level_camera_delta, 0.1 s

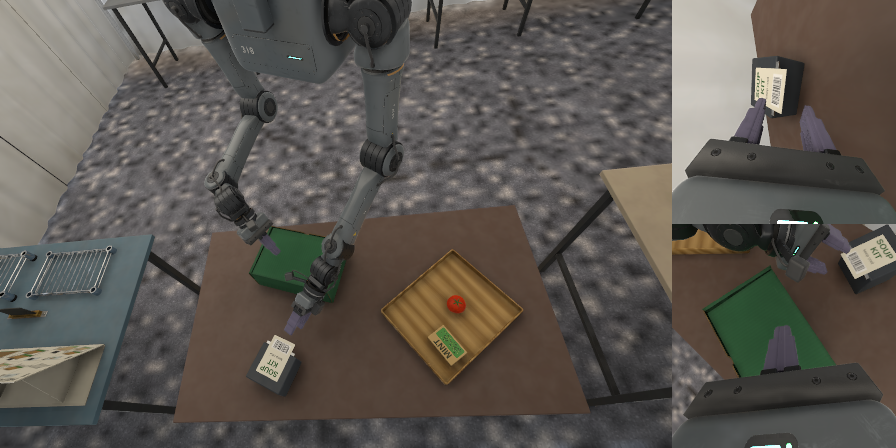R -326 899 477, 45 80 -41, -65 -2 -76, 0. L -273 1001 264, -54 57 -62, 30 82 50, 50. Base. Camera 1107, -12 84 52, 99 14 0

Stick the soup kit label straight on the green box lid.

R500500500500500500501 L487513494505495501500
